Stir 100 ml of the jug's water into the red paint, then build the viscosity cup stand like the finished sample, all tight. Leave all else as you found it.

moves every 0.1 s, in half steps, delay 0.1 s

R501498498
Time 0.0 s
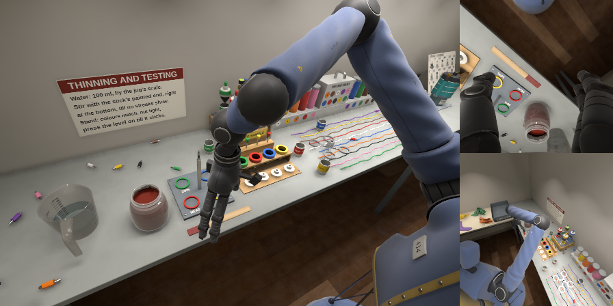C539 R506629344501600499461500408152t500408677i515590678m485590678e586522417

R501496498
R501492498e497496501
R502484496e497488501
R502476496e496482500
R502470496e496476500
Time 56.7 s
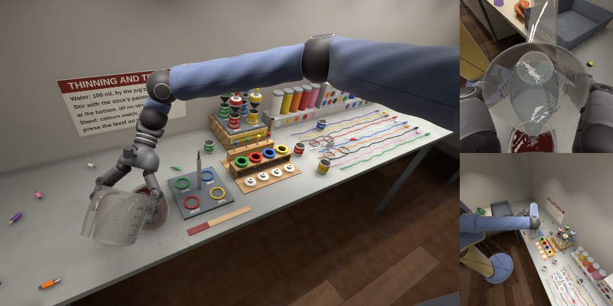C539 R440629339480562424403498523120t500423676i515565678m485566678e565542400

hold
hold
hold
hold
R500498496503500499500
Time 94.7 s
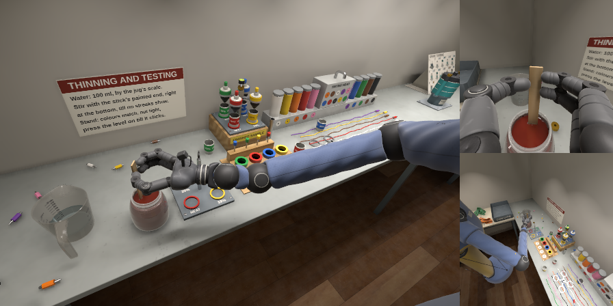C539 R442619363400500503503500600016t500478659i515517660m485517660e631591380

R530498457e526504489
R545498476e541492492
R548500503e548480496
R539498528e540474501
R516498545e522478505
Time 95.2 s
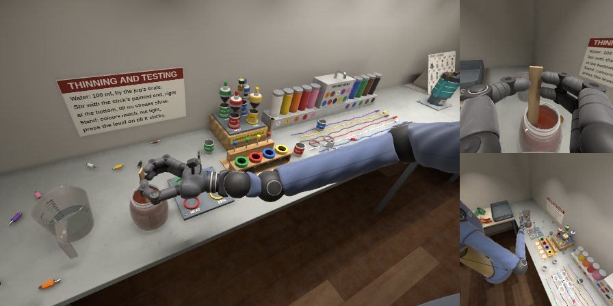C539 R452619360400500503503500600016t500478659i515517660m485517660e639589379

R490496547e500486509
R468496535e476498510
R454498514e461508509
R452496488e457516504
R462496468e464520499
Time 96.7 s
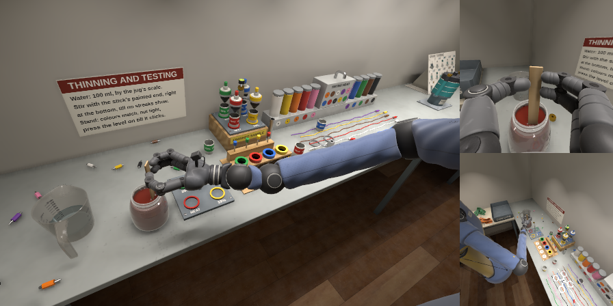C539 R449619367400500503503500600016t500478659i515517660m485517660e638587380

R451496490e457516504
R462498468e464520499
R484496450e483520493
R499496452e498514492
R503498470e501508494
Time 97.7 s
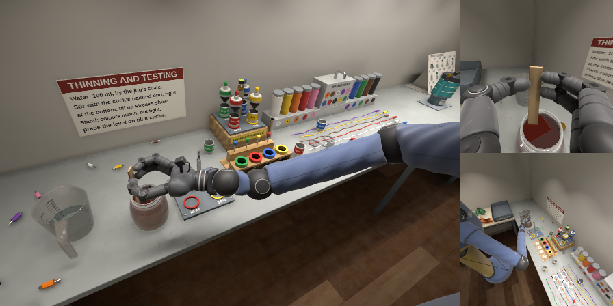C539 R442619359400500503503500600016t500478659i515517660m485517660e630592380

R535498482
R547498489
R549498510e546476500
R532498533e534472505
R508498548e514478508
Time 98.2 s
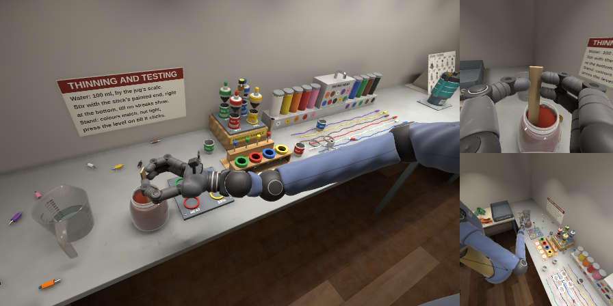C539 R452619361400500503503500600016t500478659i515517660m485517660e640588379

R482496545e490488510
R462498532e472500510
R452498506e460512506
R451496481e458520502
R468496462e470520497
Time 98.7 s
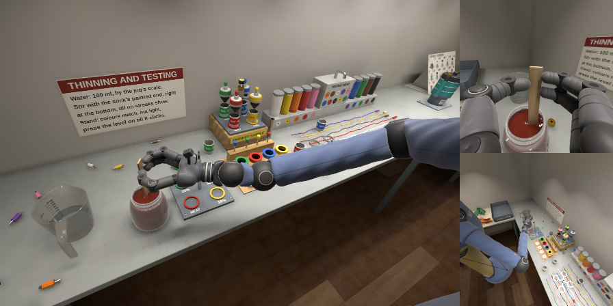C539 R443619367400500503503500600016t500478659i515517660m485517660e632589381

R489496449e489518492
R516496449e510510490
R537498461e533500490
R548500487e544488494
R548500512e547478498
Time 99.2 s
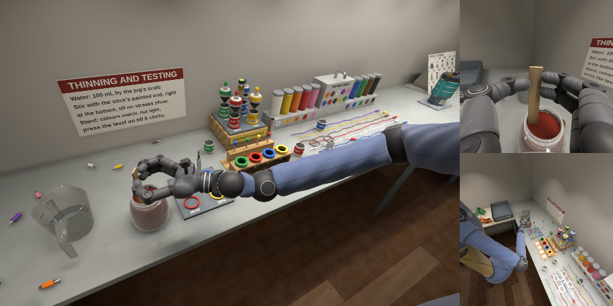C539 R448618357400500503503500600016t500478659i515517660m485517660e636591379

R531498535e535474503
R509496546e517478507
R483496543e491490509
R463498530e472500510
R451498507e459512508
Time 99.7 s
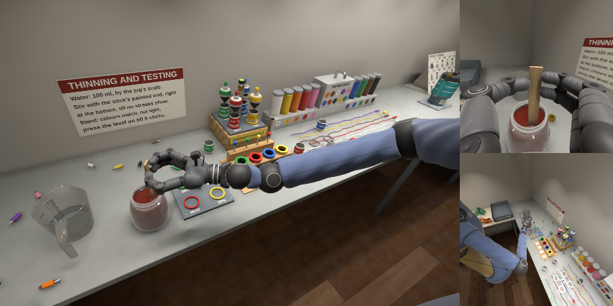C539 R448619368400500503503500600016t500478659i515517660m485517660e637587381

R450496482e457518504
R468496462e470520497
R490496447e489518492
R516498449e510510490
R536498463e531500489
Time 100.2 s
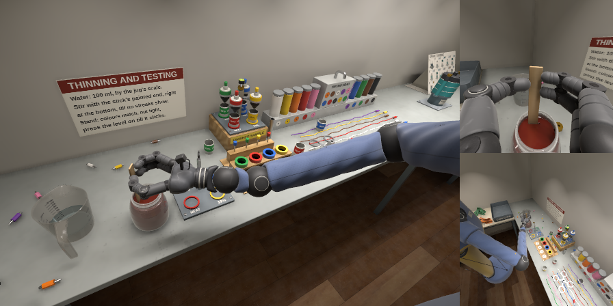C539 R443618359400500503503499600016t500478659i515517660m485517660e631592380

R548500487e545488492
R549500510e547478498
R532498533e535476503
R509496546e516478509
R482496545e490488510
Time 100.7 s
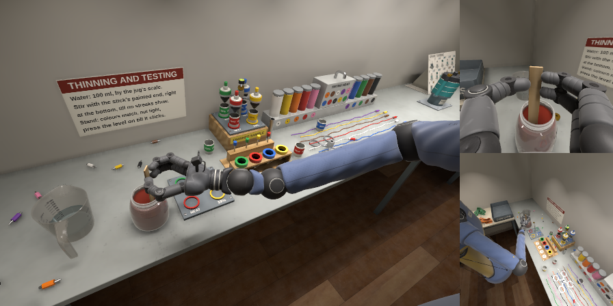C539 R452618364400500503503500600016t500478659i515517660m485517660e640587380

R462496532e472500510
R452498506e460512506
R451496481e458518502
R468496462e470520497
R489498449e489518492
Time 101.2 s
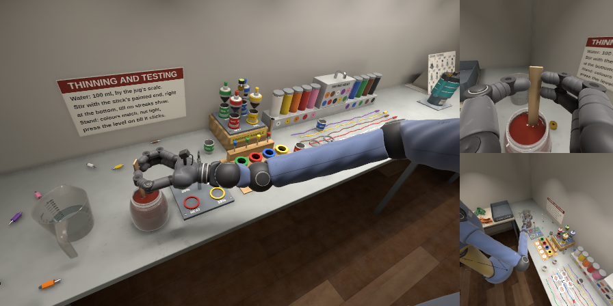C539 R442618365400500503503499600016t500478659i515517660m485517660e631590381

R516498449e510510490
R536496463e533500490
R549500485e544488494
R548500512e547478498
R531498535e535476503
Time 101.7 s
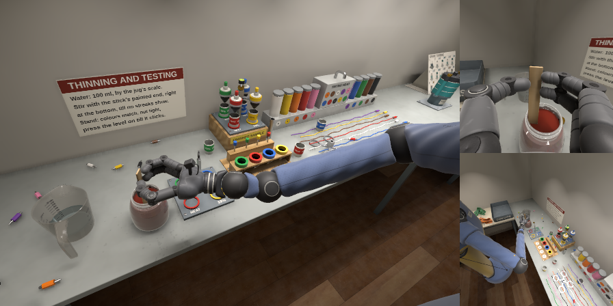C539 R450619359400500503503500600016t500478659i515517660m485517660e638589379

R509496546e517478507
R484496534e491490509
R464498512e471504507
R467500489
R486496476
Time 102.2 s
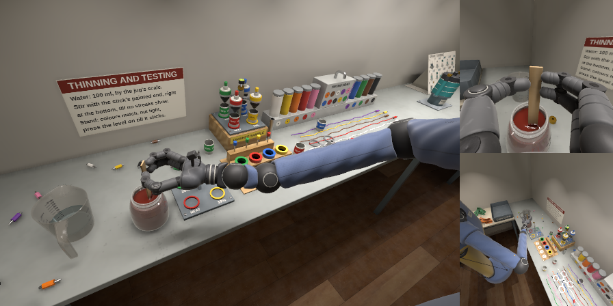C539 R447619365400500503503500600016t500478659i515517660m485517660e635588380

R501484478
R503468486
R500454496
R499444497e506474514
R498438499e505470516
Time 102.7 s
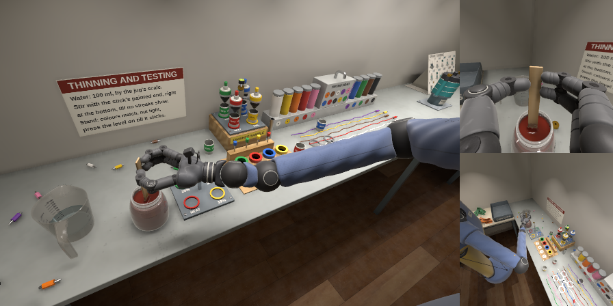C539 R447610363400500503503500600016t500478659i515517660m485517660e636586382

R499438497e507472513
R499446497e506476510
R500458496e505482507
R500470496e503486506
R499476497
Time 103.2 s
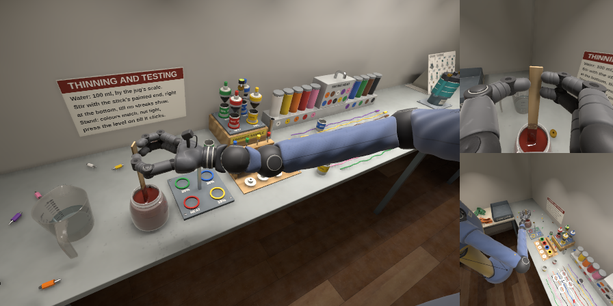C539 R447598363400501503503500600016t500478659i515517660m485517660e637581384

R499478497
R499478497
R499480497
R499480497
R500480496
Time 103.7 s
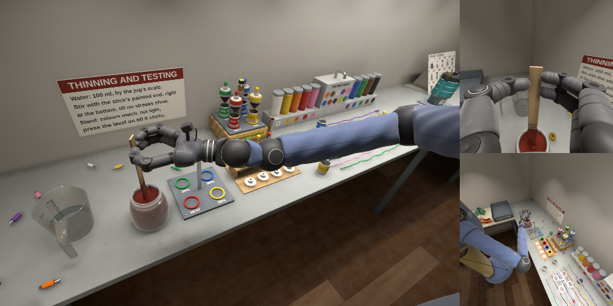C539 R447593363400500503503500600016t500478659i515517660m485517660e637579385

R500480496
R499486497
R499492497
hold
hold
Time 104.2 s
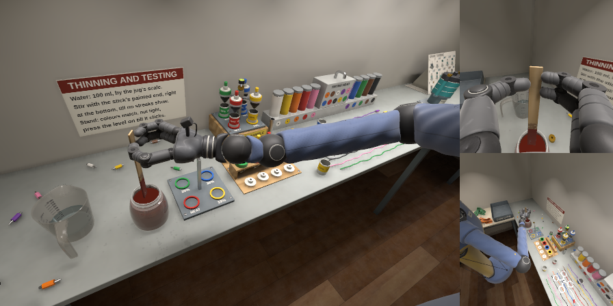C539 R447591363400500503503500600016t500478659i515517660m485517660e637578386

hold
hold
hold
hold
hold
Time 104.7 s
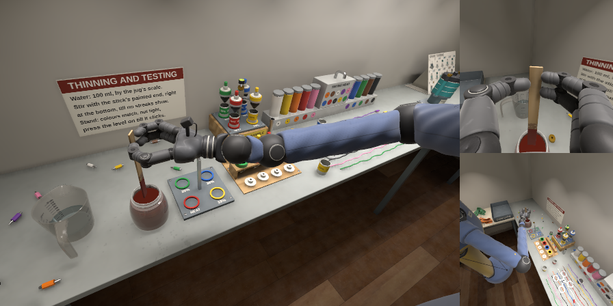C539 R447591363400500503503500600016t500478659i515517660m485517660e637578386

hold
hold
hold
hold
Ri500494497
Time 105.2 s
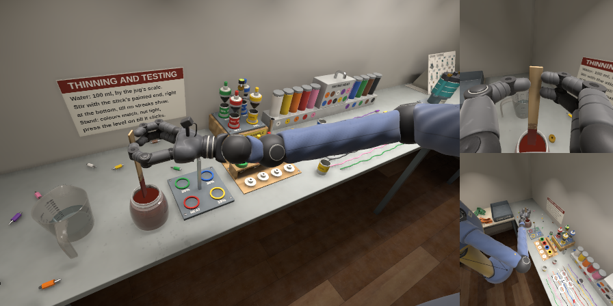C539 R447591363400500503503500600016t500478659i515517660m485517660e637578386

hold
hold
hold
hold
hold
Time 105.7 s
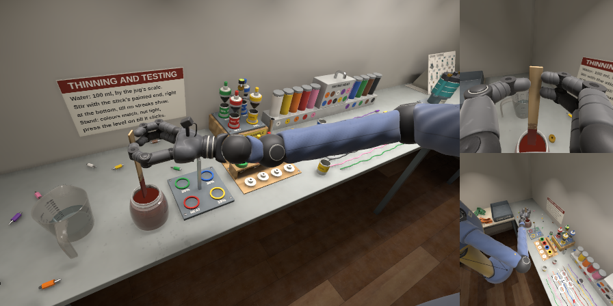C539 R447591363400500503503500600016t500478659i515517660m485517660e637578386

hold
hold
hold
hold
hold
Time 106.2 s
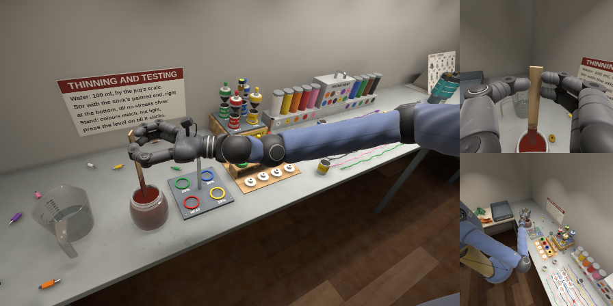C539 R447591363400500503503500600016t500478659i515517660m485517660e637578386

hold
hold
hold
hold
hold
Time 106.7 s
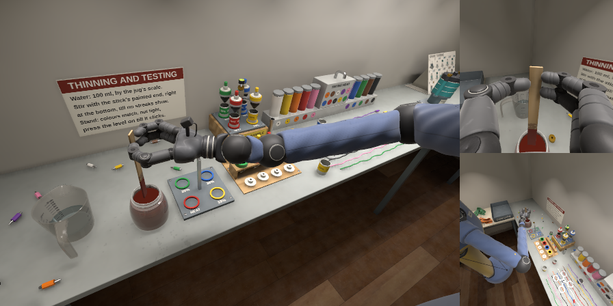C539 R447591363400500503503500600016t500478659i515517660m485517660e637578386

hold
R502478496
R504456497501494498500
R515436501502478492500e530440516
R528428506504462484500e542422518
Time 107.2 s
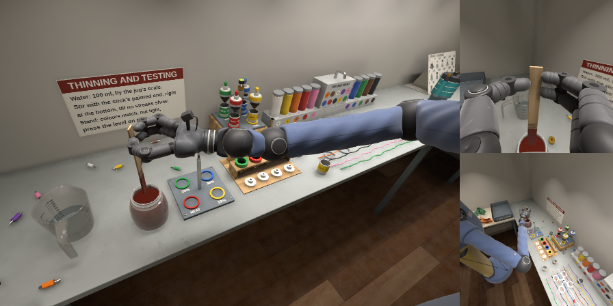C539 R448583363400502496496499600016t500478659i515517660m485517660e640572388

R537428511505452478500e538406523
R540434510506446476500e516398529
R538436509509444475500
R538448509512444474500
R537458507513444475500
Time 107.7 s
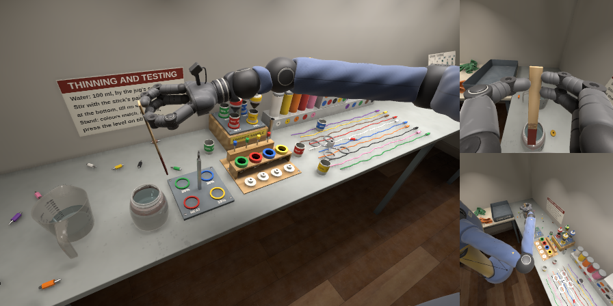C539 R459568364414523454452498588016t500478659i515517660m485517660e642548395

R538468505514444478500
R537480504515446481500e432416534
R535488503517448482500
R533494502518448483500
R531502501519448485500
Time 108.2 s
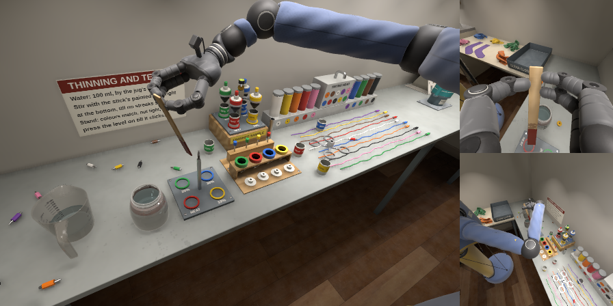C539 R469565366448542426417498556016t500478659i515517660m485517661e625528402

R531508501520448488500
R532512499522448489500
R533514497525448491500e381368502
R533518497525448491500e378358491
R538520498526444494500
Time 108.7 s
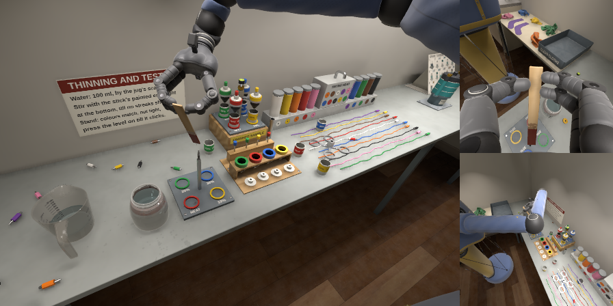C539 R479569366487559420401498515016t500478659i515517660m485517661e599499404

R541524499529440497500e365374468
R543526500531434501500e371388462
R548534499532430504500e385398456
R551536498533426506500
R556540496533426511500
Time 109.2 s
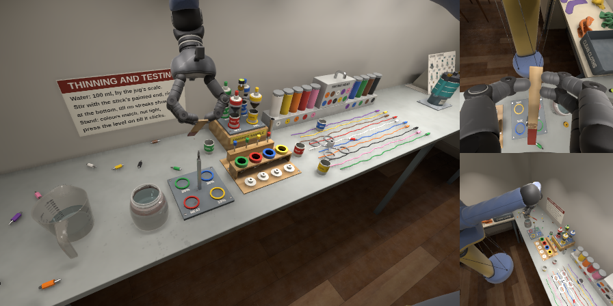C539 R492579367525577442409497458016t500478659i515517660m485517661e573472396

R556542496530426516500
R558548497526426519500
R556556498523426521500e513474493
R553576499518428526500e532492504
R553592499515432526500
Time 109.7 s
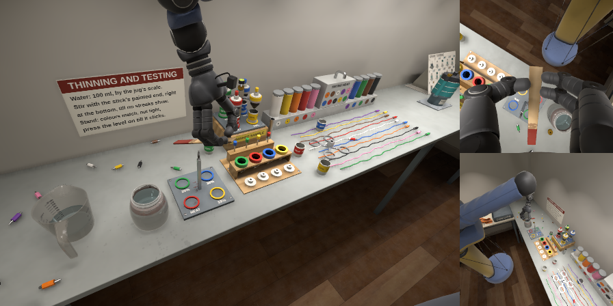C539 R507594368534592481456498410016t500478659i515517660m485517661e575463393

R551606498511436526500
R548612499506442526500e556556528
R544616499503446524500e559566530
R541616499501450523500e564576530
R538618498499454522500e564584528
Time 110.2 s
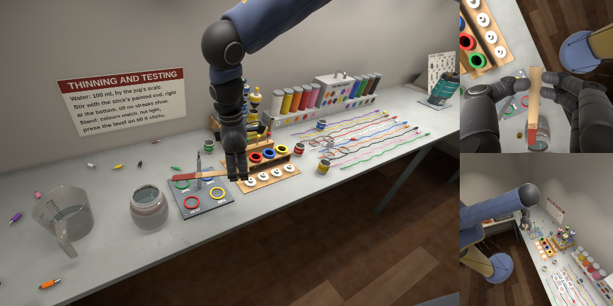C539 R519625369516599500508498400016t500478659i515517660m485517661e587478399

R537618499498458520500e565588526
R536618501497462519500e564592521
R529612502498466517500e566598517
R521596500498476512500e568610514
R512580499498488508500e563618509
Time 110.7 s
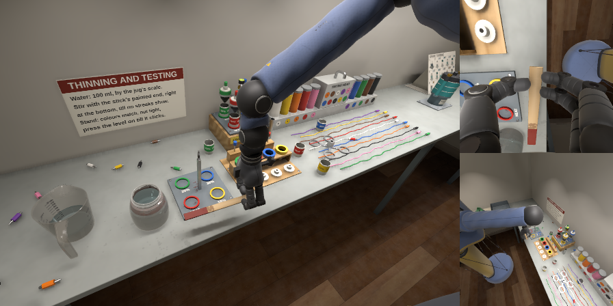C539 R527655370502600500541500409016t500478659i515517660m485517661e602502405

R505572498500496504500e554614504
R501568498e543610500
R499552497e533588497
R499538497e530568496
R500524496
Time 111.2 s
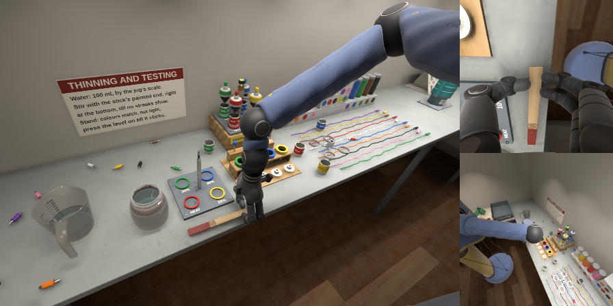C539 R528671370500600500542500409016t500478659i515517660m485517661e610526405

R499514497m500494497
hold
hold
hold
hold
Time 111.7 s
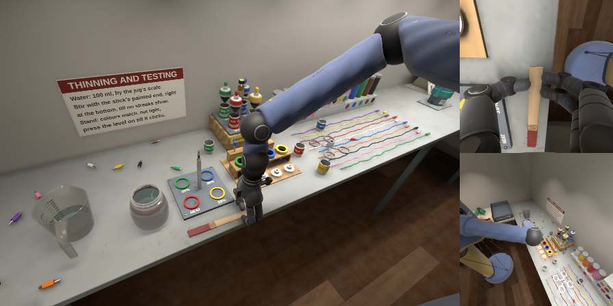C539 R527672370500600500542501409016t500479659i515517660m485517660e611528405

R501500498t500504498i500497499m500497499
R501498498t500500501i500499500m500499500
Rt500498500i500501500m500501500
R500498496t500497500i500503500m500503500
Rt500495500i500505500m500505500
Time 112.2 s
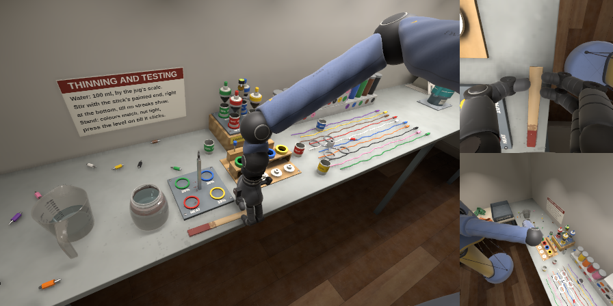C539 R528673370500600500542500409019t500477659i515518660m485518660e611528405

R500494496t500494500i500508500m500508500
R499480497
R499462497t500498499
R499438497i500502500m500502500
R499420497
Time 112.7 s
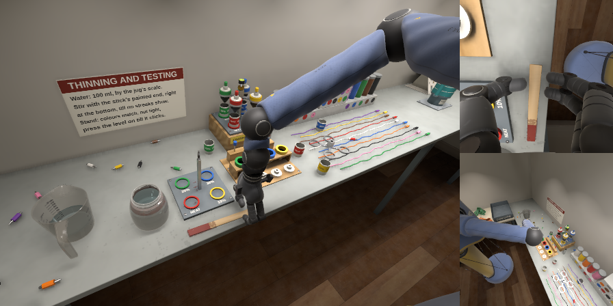C539 R528665370500600500542500409032t500472658i515526660m485526660e613524405

R499412497
R499418497e514450499
R499436497
R499458497
R501480498
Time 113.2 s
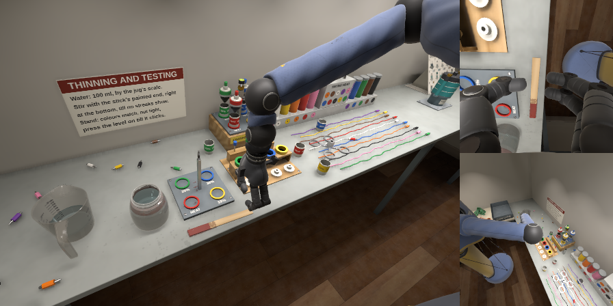C539 R528648370500600501542501409032t500472658i515526660m485526660e617513404

hold
hold
hold
Rt500498503i500503502m500503502
Rt500485514i500516513m500516513
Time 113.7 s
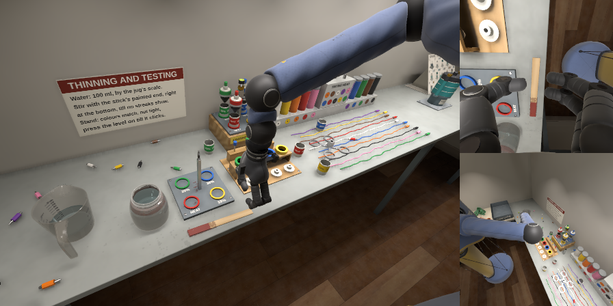C539 R528647370500600500542500409033t500471659i515527660m485527661e617513404

Rt500463520i500539519m500539519
Rt500451516i500549516m500549516
Rt500454505i500542506m500542506
Rt500472498
Rt500487497i500514498m500514498
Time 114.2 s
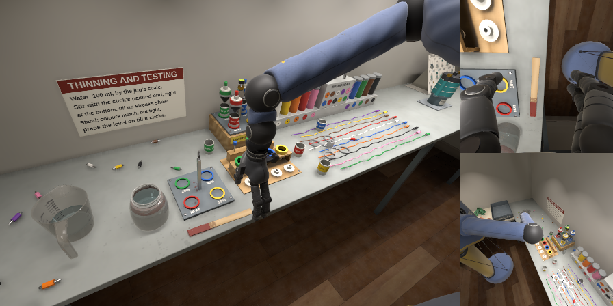C539 R528647370500600500542500409148t500412678i515583680m485583680e617513404

Rm500507498
Ri500504499
R499492497t500508499i500491499m500492499
R499486497t500512500i500488500m500489500
R499482497t500512499i500490499m500489499
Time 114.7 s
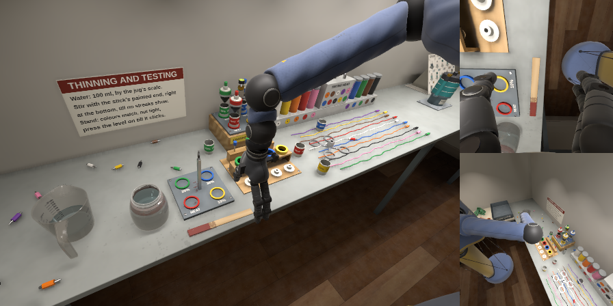C539 R528646370500600500542500409143t500416677i515582679m485582678e617512404

R499482497t500509500i500490500m500489500
R499486497t500507500i500489500m500489500
Rt500506500i500489500m500488500
Rt500506500i500489500m500488500
Rt500506500i500489500m500488500
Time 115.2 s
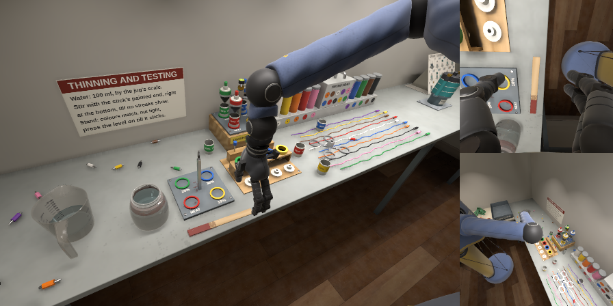C539 R527643370500600500542500409114t500428677i515566678m485565678e617511404

Rt500507500i500489500m500488500
Rt500508500i500489500m500488500
Rt500509500i500489500m500488500 B502496500
Rt500509500i500488500m500488500 B506488500
Rt500509500i500488500m500488500 B510479499
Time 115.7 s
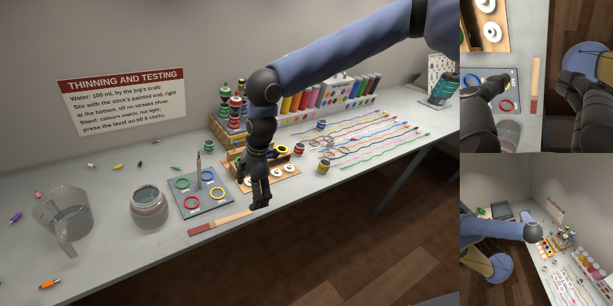C539 R528643371500600501542501409085t500440677i515549678m485547678e618511406

Rt500509500i500488500m500495500 B514470498
Rt500509500i500495500m500495500 B518463498
Rt500511500i500496500m500497500 B520459498
Rt500512500m500497500 B521457498
Rt500501499i500496499m500498499 B521456498
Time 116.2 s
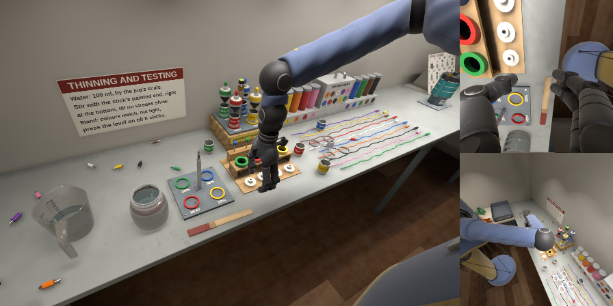C539 R540644392500600500541500409061t500456677i515539679m485539678e630511425

Rt500504499i500494499m500494499 B520458498
Rt500501500i500499500m500499500 B518463498
Rt500507500i500497500m500497500 B515469499
R498496495t500502500i500503500m500502500 B512476499
Rt500502500i500502500m500502500 B507485499
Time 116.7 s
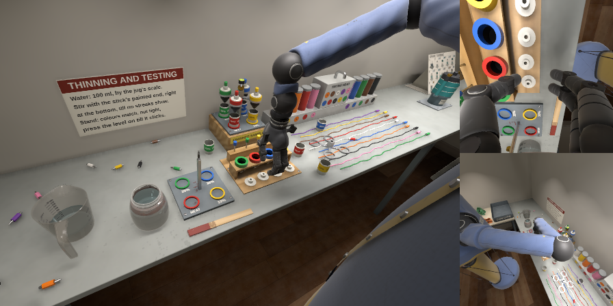C539 R550644409500600500541500409052t500461676i515535678m485535678e640511442

hold
hold
hold
hold
hold
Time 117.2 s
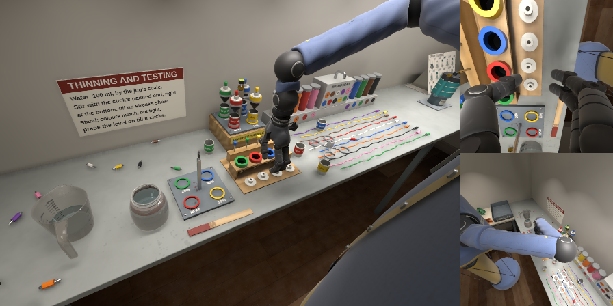C539 R551643410500600501541500409054t500461676i515537678m485537678e641511444

hold
hold
hold
R513486500
R536478508
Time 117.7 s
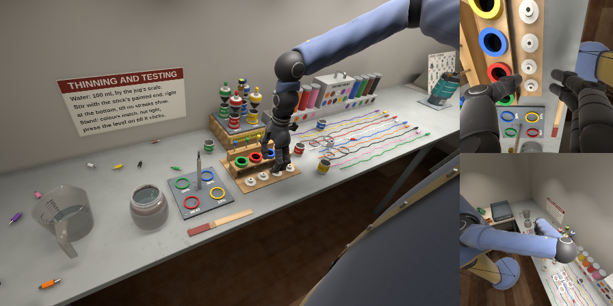C539 R552643411500600500541500409054t500461676i515537678m485537678e643511443

R573484521500498500500
R605496532500496500500e629502467
R621504536500496500500e642508456
R621504536e639512448
R621504538501496498500e639510441
